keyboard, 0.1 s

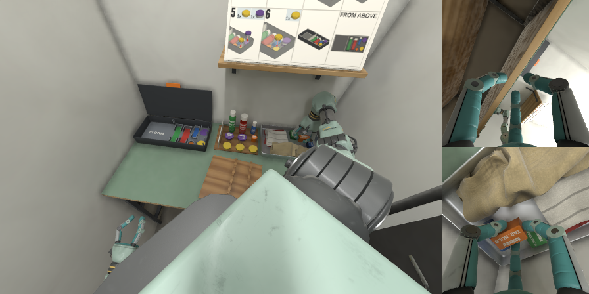R 452 645 566, 0 100 0, -36 0 93, 30, tips 0 -25 146, 19 10 146, -19 11 146. L -363 726 158, 12 0 99, -87 -49 10, 33, tips 0 25 147, 21 -12 147, -22 -12 147. Base. Head -42 52. Camera 1504, 0 79 61, 100 0 0

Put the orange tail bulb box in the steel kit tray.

R> f6 x15
